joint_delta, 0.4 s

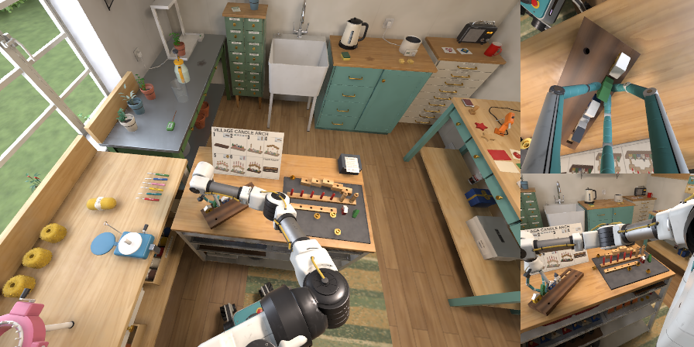R joints 62 11 -72 67 60 -91 41, 656 -25 59, -4 -2 -100, 98 18 -4, 17, tips 0 -20 200, 10 7 199, -10 7 199. Torso joints 478. Base. Camera 56 -19 1174, 51 -23 -83, -40 -91 1

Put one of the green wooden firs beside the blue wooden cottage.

R495493495484494509495485t500507498i499496499m500496499 B500500500
